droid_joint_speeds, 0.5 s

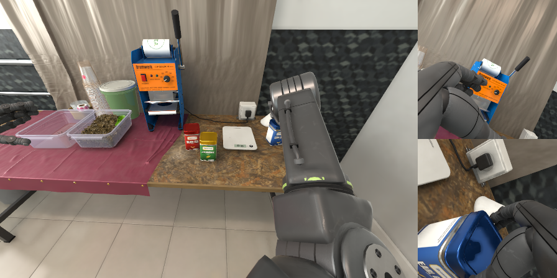R joints -57 136 -51 52 -132 -25 -63, 410 -798 117, -18 -32 -93, 84 -54 2, 75, tips 12 -4 104, 20 84 105, 5 84 106, -8 36 47, -18 35 43. L joints 56 17 -18 87 95 -55 28, 588 24 350, -21 -97 -16, -88 25 -39, 81, tips 13 10 103, 18 -89 104, 3 -89 105, -11 -90 102, -24 -88 86. Torso joints 574. Camera 119 -61 512, 61 -55 -57, -67 -74 0

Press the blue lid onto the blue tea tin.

[-0.16, -0.07, 0.07, -0.15, 0.01, -0.07, 0.06, 0.25, 0.000, -0.008, 0.004, 0.002, 0.004, 0.000, -0.002, 0.004, 0.000, 0.000, 0.000, 0.000, 0.000, 0.000, 0.000, 0.01, -0.01, -0.01, -0.01, -0.01, 0.00, 0.00, 0.00, 0.000, 0.000, 0.000, 0.000, 0.000, 0.000, 0.000, 0.000, 0.000, 0.000, 0.000, 0.000, 0.000, 0.000, 0.000, 0.000]
